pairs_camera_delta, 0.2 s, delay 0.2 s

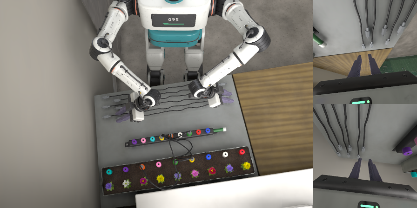R -184 65 1277, -64 35 68, 13 93 -36, 27. L 361 -31 1276, 73 14 67, -15 -92 35, 27. Base. Camera 2081, -6 -34 -94

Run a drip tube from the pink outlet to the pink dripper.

R: position x=+0 y=-2 z=+31 rotation rx=+0.6 ry=-1.1 rz=-0.3 | L: position x=+4 y=+10 z=+26 rotation rx=+1.0 ry=+1.1 rz=+0.1 | base forward=+0 left=+0 turn_left=+0.0
